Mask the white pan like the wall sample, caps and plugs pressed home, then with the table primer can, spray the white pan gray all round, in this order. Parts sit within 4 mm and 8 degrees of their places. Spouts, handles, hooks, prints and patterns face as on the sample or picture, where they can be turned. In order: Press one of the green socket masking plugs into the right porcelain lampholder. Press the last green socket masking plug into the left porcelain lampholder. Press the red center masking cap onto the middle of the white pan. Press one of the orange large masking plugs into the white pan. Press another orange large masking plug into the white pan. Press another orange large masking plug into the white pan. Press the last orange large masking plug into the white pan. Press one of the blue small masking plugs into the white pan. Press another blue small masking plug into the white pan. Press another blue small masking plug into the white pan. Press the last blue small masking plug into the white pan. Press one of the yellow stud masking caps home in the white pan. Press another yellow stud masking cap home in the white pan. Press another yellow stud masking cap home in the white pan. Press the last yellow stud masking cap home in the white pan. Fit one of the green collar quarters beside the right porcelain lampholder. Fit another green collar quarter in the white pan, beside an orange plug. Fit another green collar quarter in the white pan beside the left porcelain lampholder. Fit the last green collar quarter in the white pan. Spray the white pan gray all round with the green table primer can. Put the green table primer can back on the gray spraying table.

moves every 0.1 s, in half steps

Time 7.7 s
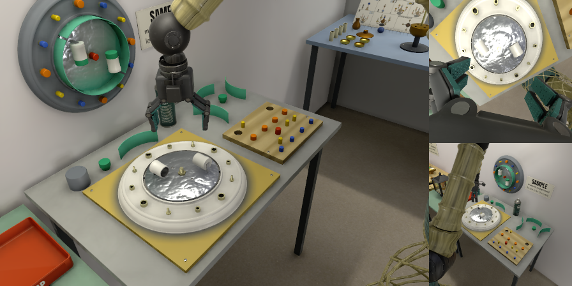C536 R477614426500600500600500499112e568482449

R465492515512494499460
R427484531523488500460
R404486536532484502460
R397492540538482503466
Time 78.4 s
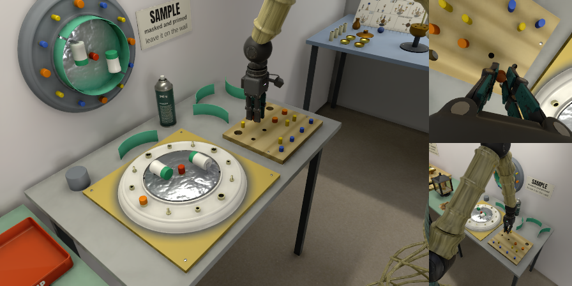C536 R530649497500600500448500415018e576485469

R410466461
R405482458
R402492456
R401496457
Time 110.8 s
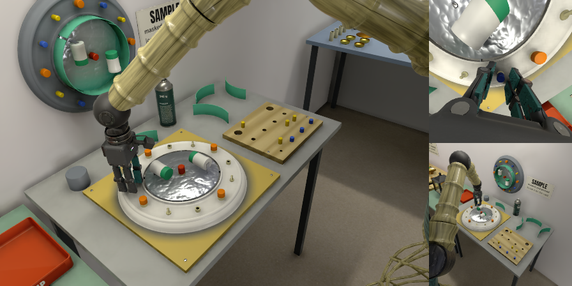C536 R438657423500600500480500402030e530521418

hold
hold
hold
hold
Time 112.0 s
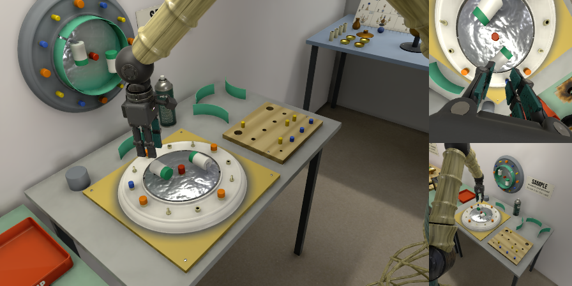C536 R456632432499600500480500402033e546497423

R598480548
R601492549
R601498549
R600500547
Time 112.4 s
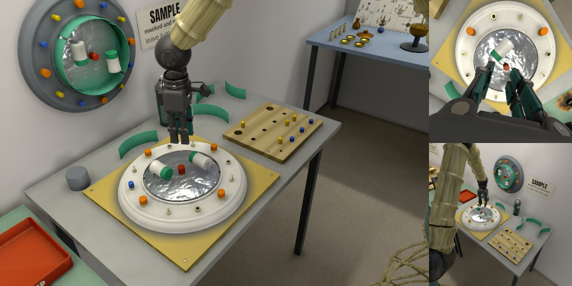C536 R478630443499600500480499402033e558486430

R603500548
R600500547
R601500549
R598500548
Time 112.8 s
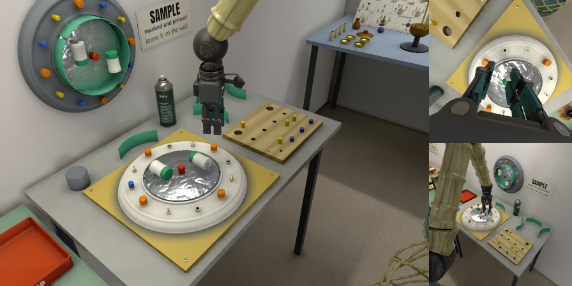C536 R500630453500600500480500402033e570477438

R598498548
R600498547
R600500547
R598500548
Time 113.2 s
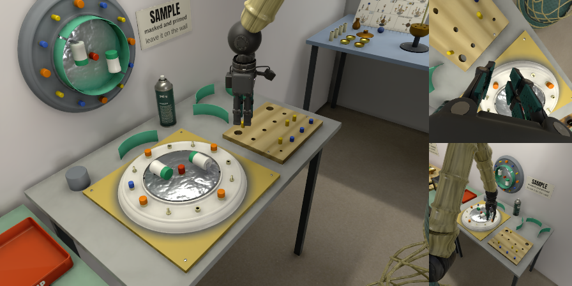C536 R521630464500600500480500402033e582471445

R599500549
R599500549
R598508548
R596522544
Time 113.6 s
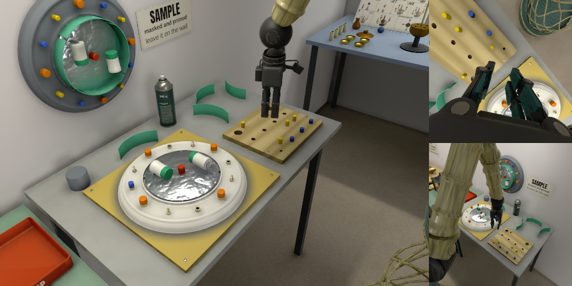C536 R543631475500600500480500402033e594468453

R589542542
R578562538
R562580532
R545590524
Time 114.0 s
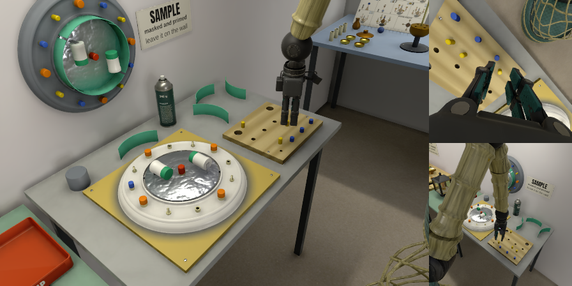C536 R558646482500600500480500402033e593473464

R531586517
R521570509
R511538503
hold
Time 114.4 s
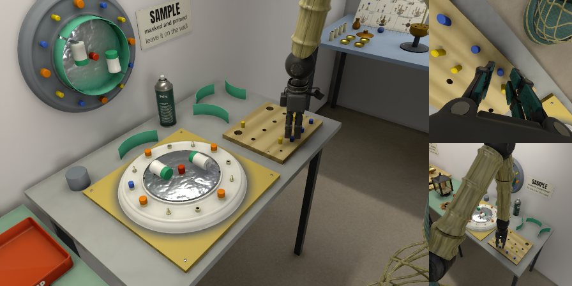C536 R562659484501600500480500402033e582483472

R500498498
R500498498
hold
hold
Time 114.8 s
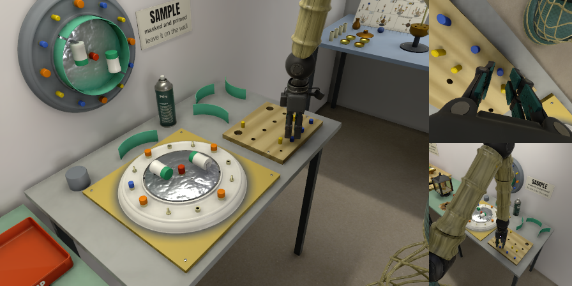C536 R562658484500600500480500402033e582483472

hold
R500496498
hold
hold
hold
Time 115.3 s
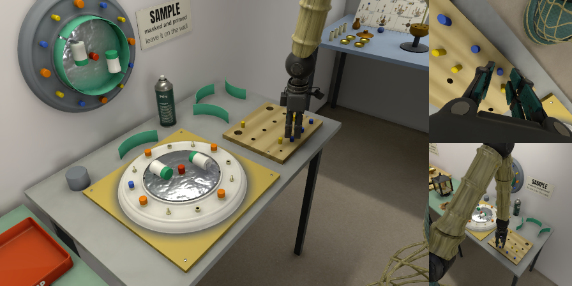C536 R562658484500600500480500402033e582483472

R500516500
R500532502
R500532502
R500522500
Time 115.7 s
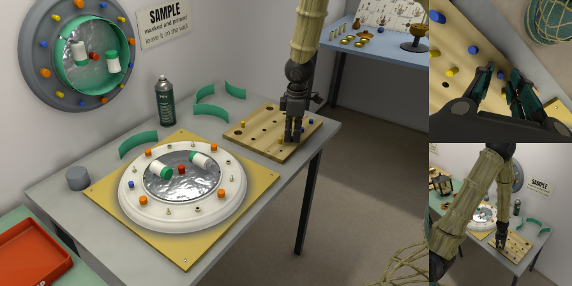C536 R562663485501600500480500402033e578487474

hold
hold
R502500500500500502467
hold
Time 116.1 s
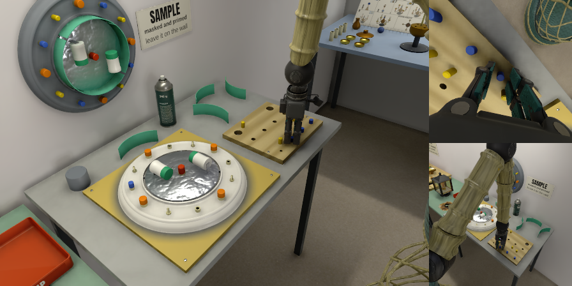C536 R562664484500600500480500402033e577488475

R500500500
hold
hold
hold
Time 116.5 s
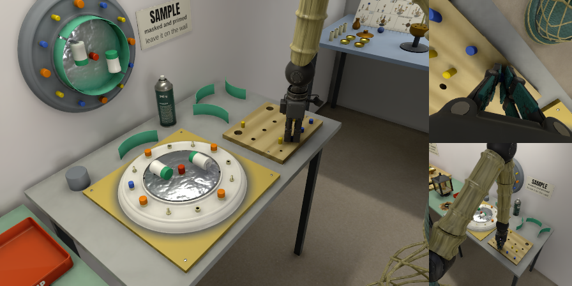C536 R562665484500600500480500402010e577488475

hold
hold
R500484498
R497466497
R485446483
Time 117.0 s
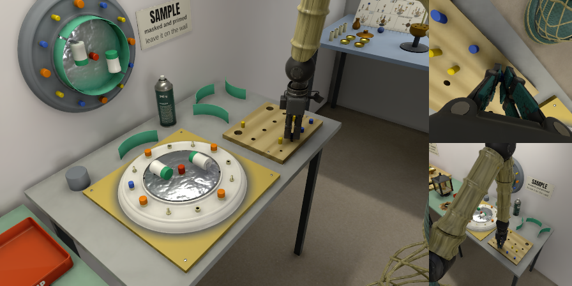C536 R561660484499600500480500402009e580485473

R468434465
R451436446500498498500
R443448436
R435464432
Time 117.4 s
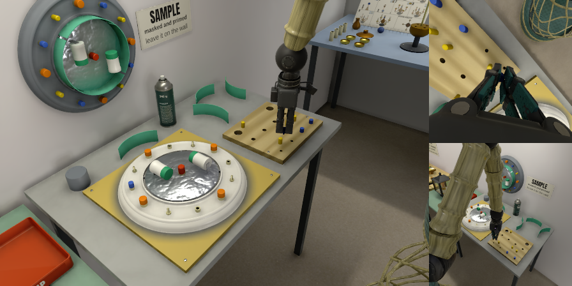C536 R551647472500600501481501402009e584475459

R433480428
R430490425
R429498423
R429500423
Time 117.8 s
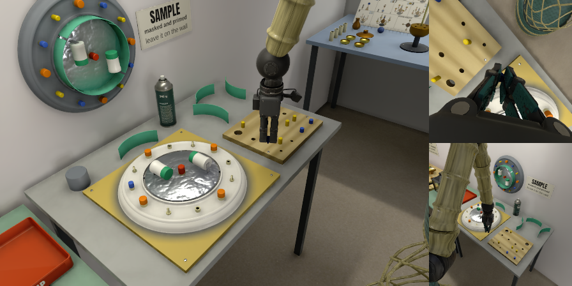C536 R535645456501600500481501402009e577475445

R429500423
R427500423
R429500423
R429502423
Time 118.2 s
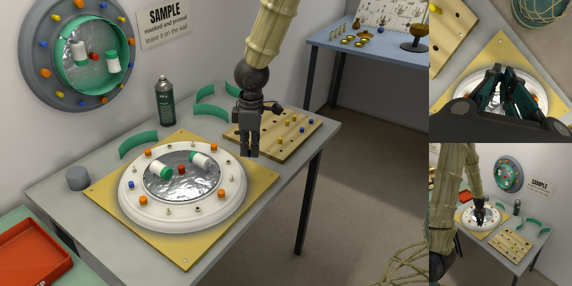C536 R520645439500600500481500402009e569477432

R428502425
R428500425
R429500423
R429502423
